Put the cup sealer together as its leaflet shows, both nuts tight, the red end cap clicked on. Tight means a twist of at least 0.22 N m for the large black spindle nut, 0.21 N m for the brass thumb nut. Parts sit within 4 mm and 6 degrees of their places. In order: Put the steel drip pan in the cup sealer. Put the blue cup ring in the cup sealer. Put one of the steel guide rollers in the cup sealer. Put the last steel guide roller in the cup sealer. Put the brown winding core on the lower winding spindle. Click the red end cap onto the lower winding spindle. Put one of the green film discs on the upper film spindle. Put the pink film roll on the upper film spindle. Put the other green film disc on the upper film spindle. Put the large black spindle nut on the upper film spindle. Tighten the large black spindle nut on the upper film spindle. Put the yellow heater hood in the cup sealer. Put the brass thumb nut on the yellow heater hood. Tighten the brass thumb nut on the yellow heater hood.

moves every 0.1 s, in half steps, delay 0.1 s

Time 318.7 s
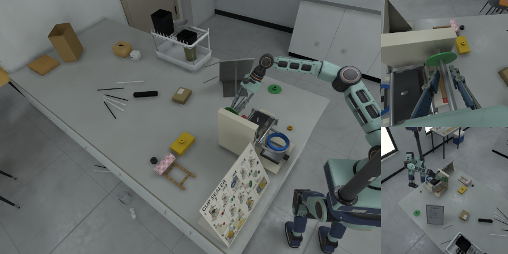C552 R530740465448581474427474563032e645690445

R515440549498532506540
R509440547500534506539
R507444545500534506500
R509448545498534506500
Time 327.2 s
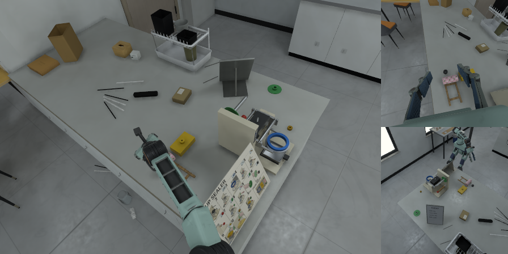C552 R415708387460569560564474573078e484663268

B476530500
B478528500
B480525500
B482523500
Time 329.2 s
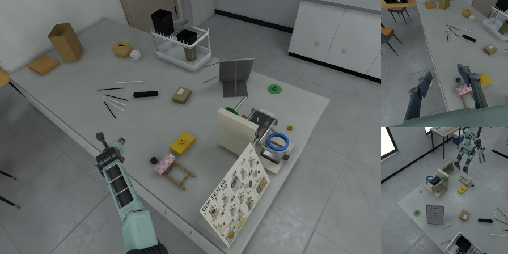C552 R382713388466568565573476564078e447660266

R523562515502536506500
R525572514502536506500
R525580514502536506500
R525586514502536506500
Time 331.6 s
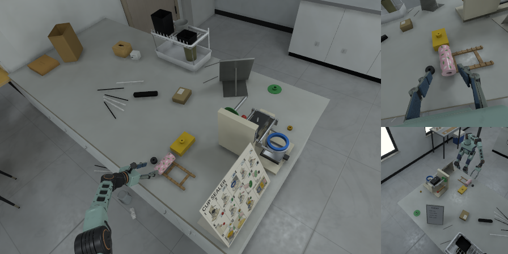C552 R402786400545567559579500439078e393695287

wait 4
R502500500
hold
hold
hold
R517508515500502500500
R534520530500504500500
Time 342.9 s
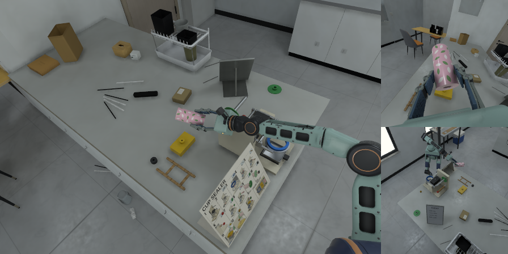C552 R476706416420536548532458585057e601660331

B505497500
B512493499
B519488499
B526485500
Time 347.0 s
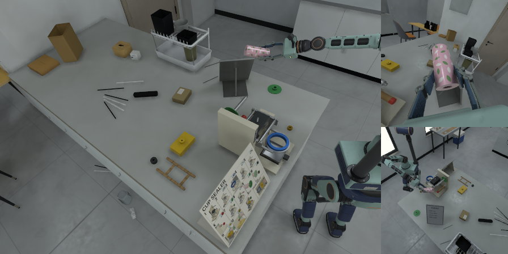C552 R573708530414535537517450585057e706667457

R497536480512466497500
R495542482514466497500
R495546484514468497500
R495548480512468495500
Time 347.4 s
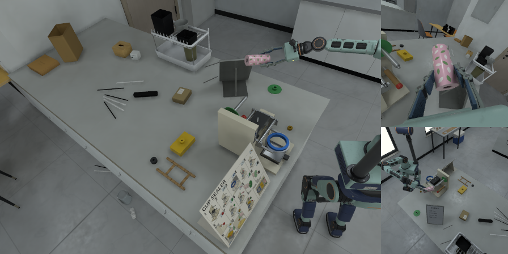C552 R573715525409537517492442581057e711686466

R495552480512468495500e486576527
R495554480512468497500e480572525
R495556480512468497500e475562520
R495554478512468495500e467554518
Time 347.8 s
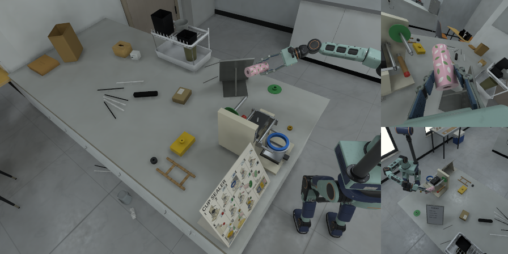C552 R572727520408539498470435570057e709702472

R495556478512468495500
R495556478510470495500
R488552469510470497500
R478544461510474497500
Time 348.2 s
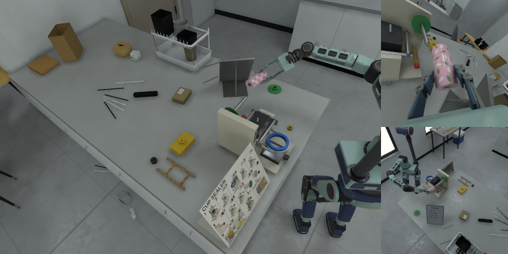C552 R571740516413544479452431554057e701713475

R474526460506486498500
R478506467
R487498481
hold
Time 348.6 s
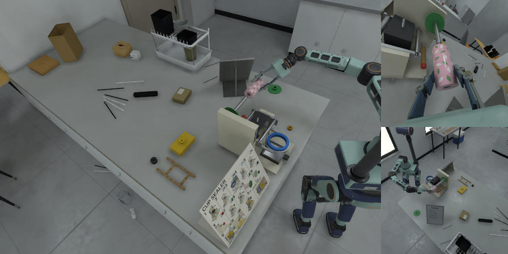C552 R566746509416547471445429544057e696715476

R500498500
hold
R502498500498500500500
R502498500
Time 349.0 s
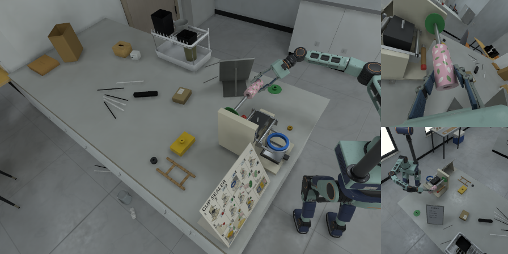C552 R565746507416547471445429544057e695715476

hold
hold
hold
R493496492
R485494481500498502500
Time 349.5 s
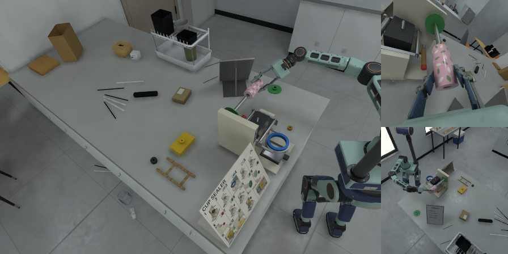C552 R565746507417547471445430545057e695715476

R481496477e496502500
R485498479e496504502
R485498479e498498500
R483496479e498500500
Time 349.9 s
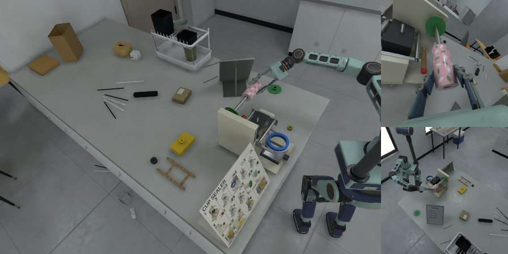C552 R561745502417546470445429544057e694714476

R482498475
R476498468
R469500456
R459498445
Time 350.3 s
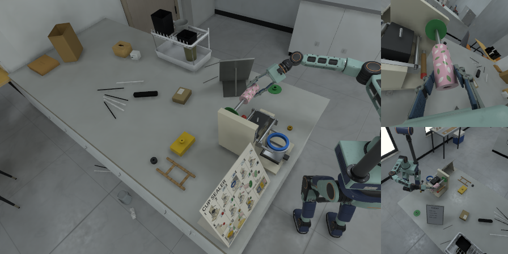C552 R557745497417546470445429544057e693714476

R455496443
R454496441e474490500
R456498441
R457498443
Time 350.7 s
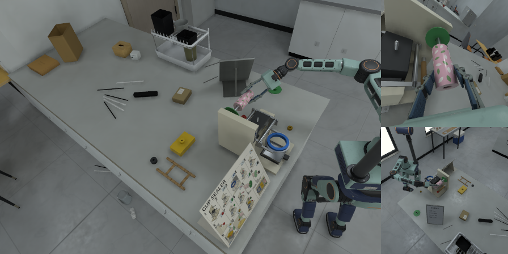C552 R546745483417547470445429544057e689710476

R465498454
R472498464
R482496475
R489498481
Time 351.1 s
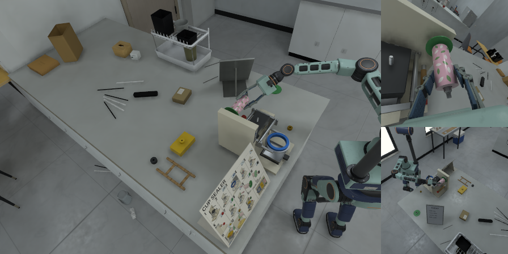C552 R539745474417547470445429544057e683707476

R495498490
hold
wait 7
R498498494500498500519
hold
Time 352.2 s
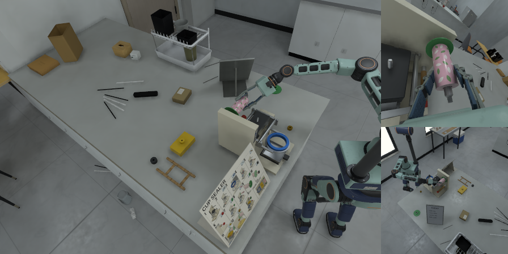C552 R538745473416547471445429544057e682706475

hold
hold
hold
R500502502
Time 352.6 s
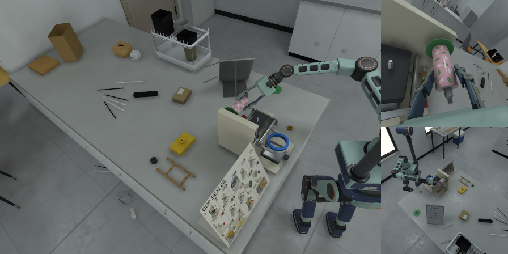C552 R538745472417547470445429544064e682705475

hold
hold
hold
hold
R520486503
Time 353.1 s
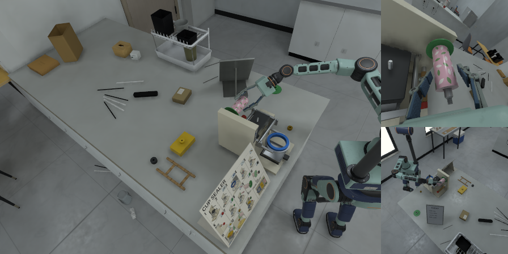C552 R538745472417547470445429544076e682706475

R544472507500502500500
R563466514498506500500e566484496
R569470518494510502488e574490495
R562490528490518503500
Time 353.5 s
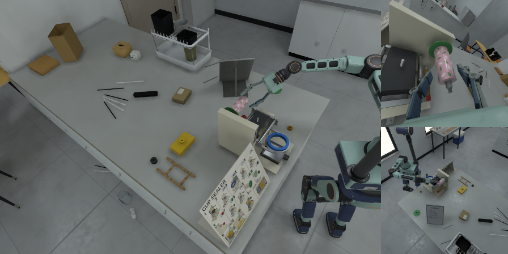C552 R548739474416546473446430547076e691703475

R558512536486526505500
R553526541484532505500
R551528545484534505500
R549532547484534505500
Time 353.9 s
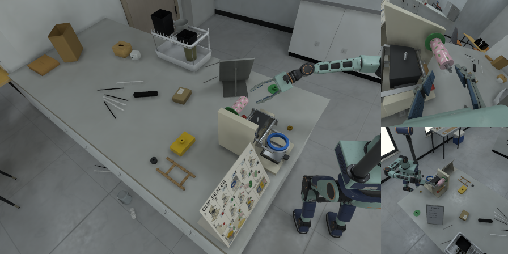C552 R559741481410541484458433562064e707701472

R549534551484534505500
R549536555484534505500
R548538557486532505500
R548540561486532505500
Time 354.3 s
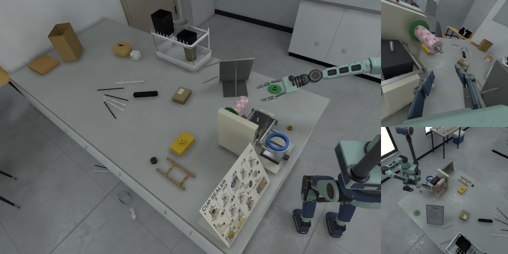C552 R571750494407536506482442579064e717699469

R546542563484534503500
R546544565484534503500
R546542565484534505500
R546544565484534505500
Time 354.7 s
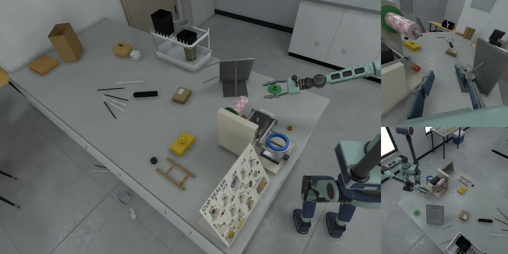C552 R582759508410535525505452587064e722701467

R544542563486534503500e496494500
R542542563486536503500e492490501
R542540563484536505500e490494503
R540540561484534505500
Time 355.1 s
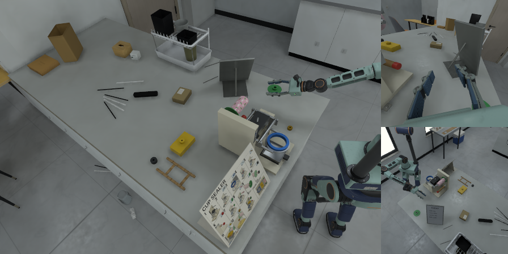C552 R591768522417536544530463588064e723702467

R538538559486534503500
R539538557484536503500
R537536552484534505500
R537536552484534505500
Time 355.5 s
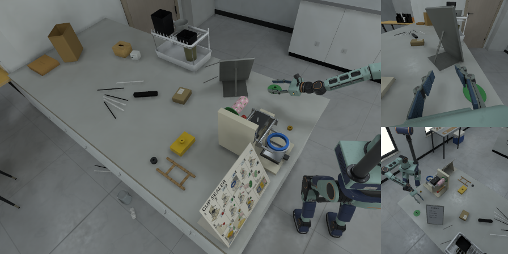C552 R600777535429539559553475581064e720702468

R535534550486534503500
R533532546486536503500
R533532546484536505500
R531530544484534505500
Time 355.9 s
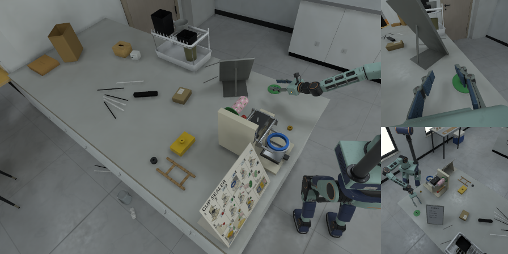C552 R607783544443544569571485569064e715703470

R529530542484534505500
R528528540484534503500e457492509
R526526536486532503500e455494509
R520518527490526503500
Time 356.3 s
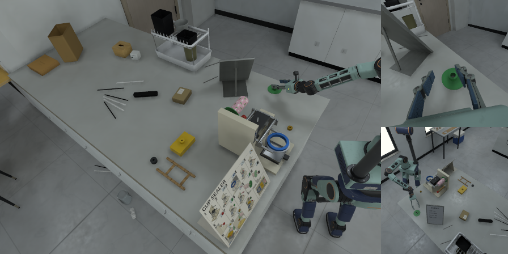C552 R614791555462552576588496547064e708704473

R515512519492518501500
R507506508
hold
R500500500
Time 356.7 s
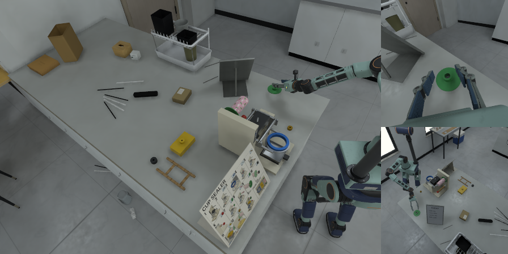C552 R616793558469555577593500537064e703703473

hold
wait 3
R496522508
R493544516
R491554521
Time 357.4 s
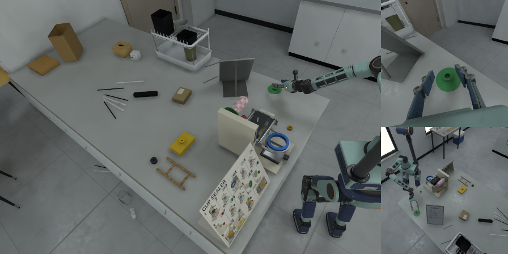C552 R616793559469555578593500537064e702705474

R493552522500502502500
R495542518
R497530512500500500500
R500514506
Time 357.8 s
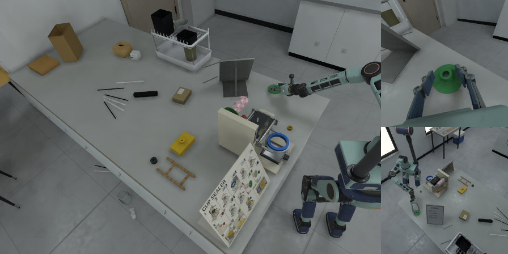C552 R614806563469555577593501537064e699715476

hold
hold
R500500500500500500460
R500500500500500500460
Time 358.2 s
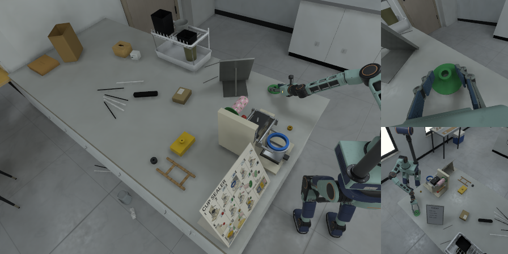C552 R614808564469555577593500537064e698717476

R500500500500500500460
R498500500500500500469
hold
hold
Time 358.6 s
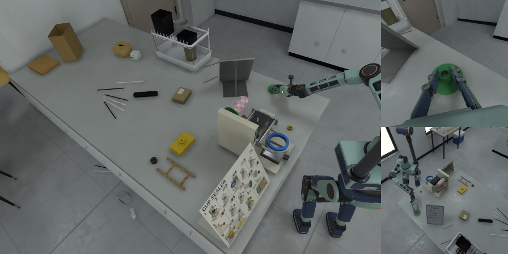C552 R614808564469555577593500537034e698717476

hold
hold
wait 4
R498472498
R496444496498500502500
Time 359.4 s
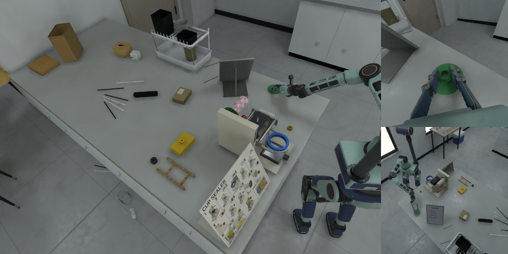C552 R614807564469555577593500537034e698717476

R489428487490500507500
R478430475483500513500
R466442464477500517500
R461456457473500520500
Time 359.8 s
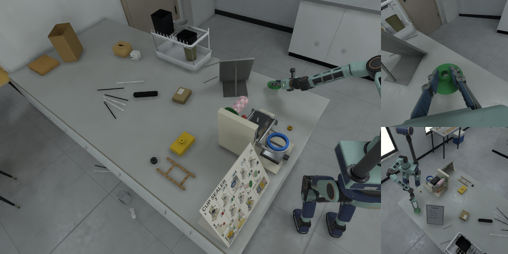C552 R611794561466559574593508537034e699704474

R457462453471500522500
R459464451470500524500
R457464449471500522500
R457462449471500522500
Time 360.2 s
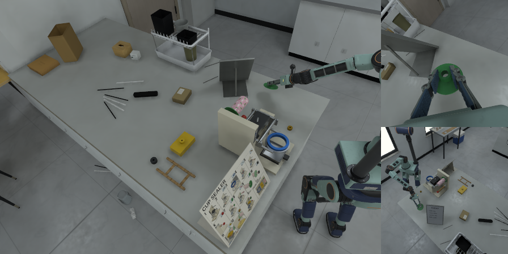C552 R601784549454567559589533531034e698693471

R455460447471498522500
R457462449473498522500e483454481
R455460449473500522500e514492495
R455462447471500522500e542526507
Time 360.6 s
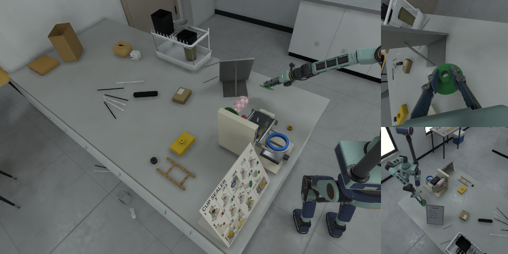C552 R591775538442569544581554522034e695681467

R455460445468500524500
R455458445470500524500
R455458445470498524500
R455458447470498524500
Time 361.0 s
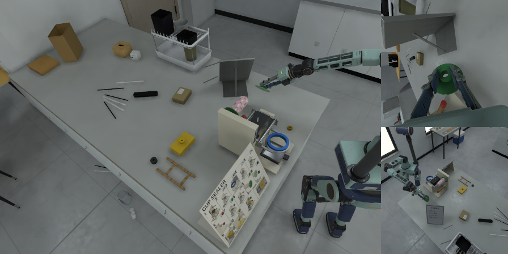C552 R582766526431566529571570508034e702687469

R455460449470500524500
R455460447470500524500
R455460447470500524500
R459460451470500524500
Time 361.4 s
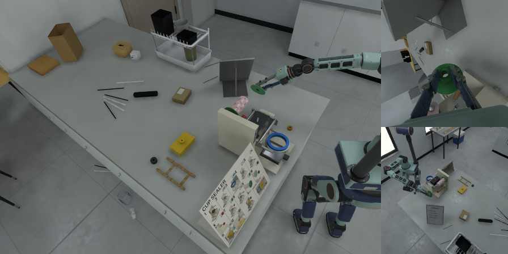C552 R572756515420558515557582491034e707696471

R459460451470498524500
R457462451473498522500
R452470443479500519500
R448480437483500513500
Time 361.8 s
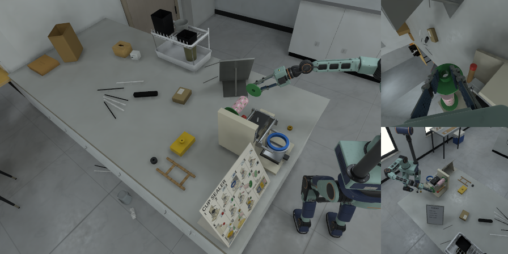C552 R562748504411546504543586474034e708705473

R455490445492500507500
R470498462
R485498481
hold
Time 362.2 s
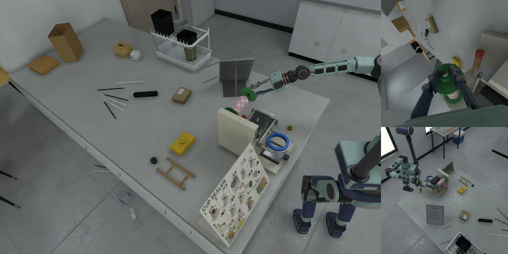C552 R554746494409542501539587469034e702702473

R500500500
hold
hold
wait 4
R494500494
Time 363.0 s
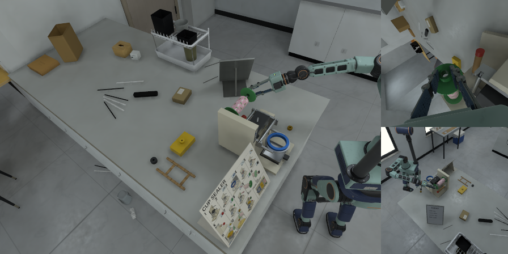C552 R554746494409542501539587469034e702701473

R489500485498500500500
R487500481
R487498483
R487500485
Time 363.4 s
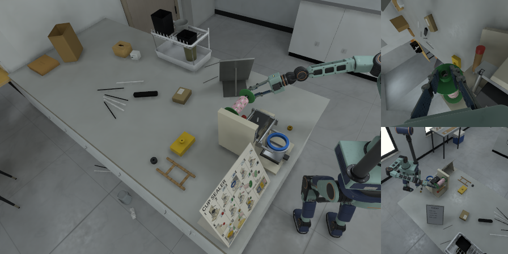C552 R552746491409542501539586468034e700699473

R487500483
R487498483
R487500483
R489500485
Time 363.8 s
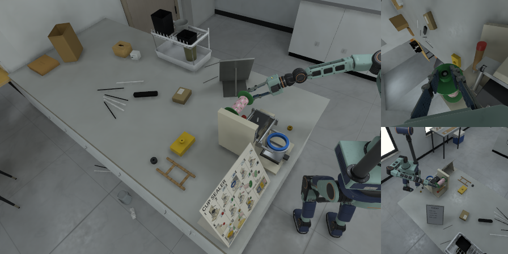C552 R549746487409542501539586468034e697695472

R491500487
R495500492
hold
hold
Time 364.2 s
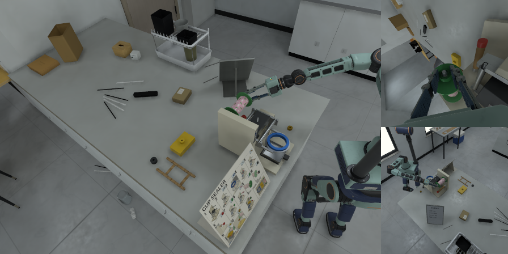C552 R547746485409542501539586468034e694691472

hold
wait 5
R500500500500500502522
hold
hold
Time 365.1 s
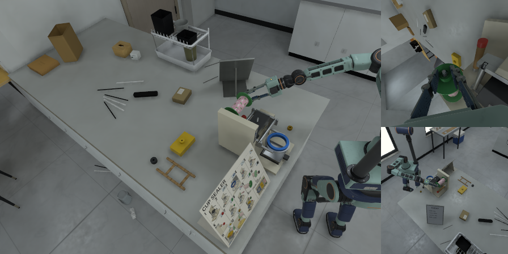C552 R547746485409541501539586468035e694692472

hold
hold
hold
R510494501
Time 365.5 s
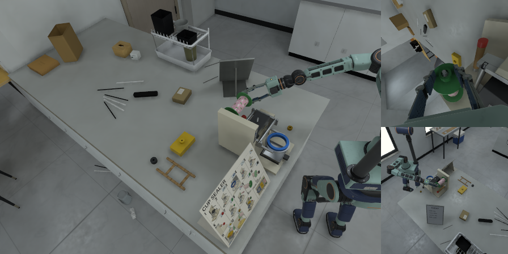C552 R547746485409541501539587468056e694692472

R530486500
R546470499
R548452499
R536432500500500500514
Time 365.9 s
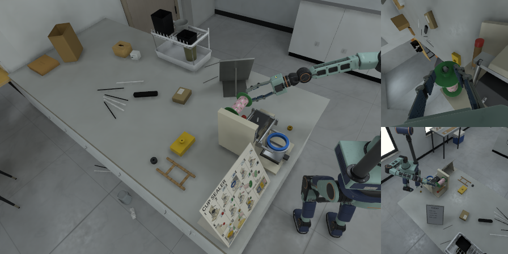C552 R554741485409541501538587468056e700691470

R518416501
R506404500
R500400500
R500402500500498500500
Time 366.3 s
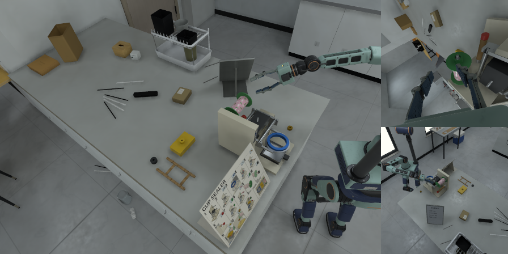C552 R558722485409541502539587468070e707685467

R500408502
R500420502
R498446500
R498468500
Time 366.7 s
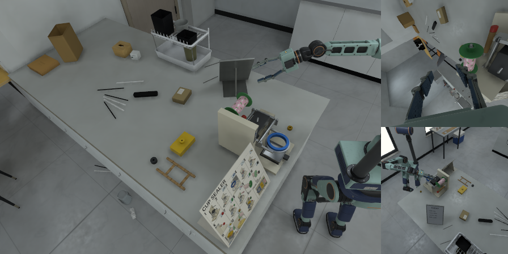C552 R558705485409542501539586468070e707679464

R500486500
hold
hold
hold
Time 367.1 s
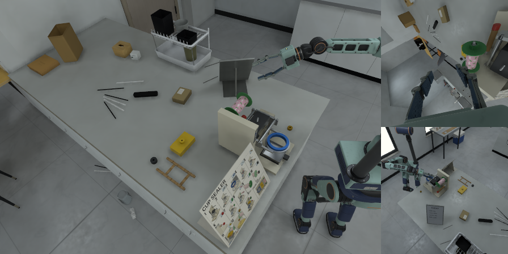C552 R558701485409541501539586468070e707678463

hold
hold
B497502500
B493504500
B489506500
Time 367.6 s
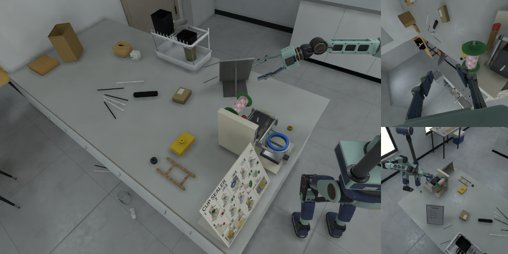C552 R558701485409541501539587468070e707678463

B484509500
B479512500
B475514500
B471516499
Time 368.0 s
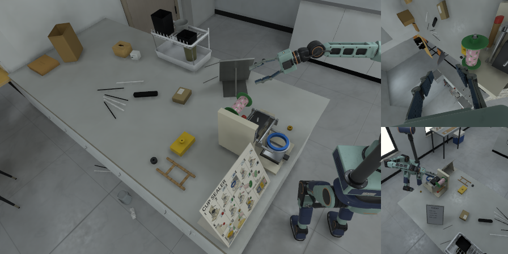C552 R552701477409541501539587468070e702678457

B467519499
B464521500
B460523500
B456525499
